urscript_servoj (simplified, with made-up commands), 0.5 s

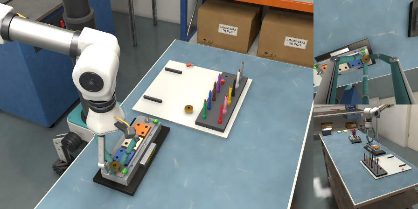R joints 41 67 -60 90 72 -74 156, 497 -526 74, -1 0 -100, -72 -70 1, 24, tips 0 -18 199, 16 10 200, -16 8 199. Torso joints 512. Base. Camera 868 -935 754, -37 64 -67, 89 46 -5
servoj([0.7073, 1.1754, -1.0482, 1.5738, 1.2500, -1.2900, 2.7305])
rq_move(220)
set_thumb([0.000, -0.018, 0.199])
set_index([0.016, 0.010, 0.200])
set_middle([-0.016, 0.008, 0.199])
set_torso([0.512])
set_base([0.000, 0.000, 0.0000])

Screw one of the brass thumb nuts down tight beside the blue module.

servoj([0.7599, 1.1950, -1.1194, 1.5834, 1.2726, -1.2634, 1.5451])
rq_move(212)
set_thumb([0.000, -0.021, 0.200])
set_index([0.018, 0.010, 0.199])
set_middle([-0.018, 0.010, 0.199])
set_base([0.000, 0.000, 0.0002])
